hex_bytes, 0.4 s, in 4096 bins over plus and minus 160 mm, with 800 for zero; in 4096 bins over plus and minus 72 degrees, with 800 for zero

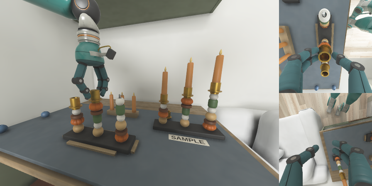R 254 -49 56, 1 100 0, -91 1 42, 34, tips 0 -26 146, 12 25 147, -12 25 147. L -149 58 300, 0 100 -1, -33 -1 -95, 32, tips 0 25 145, 12 -25 147, -12 -24 146. Base. Head 46 11. Camera 245, 0 19 98, 100 0 0

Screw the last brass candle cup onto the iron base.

800800800800800800BB180080080080080080080080080080180275A800800800BCF80080D801800800800800800800800800800800800
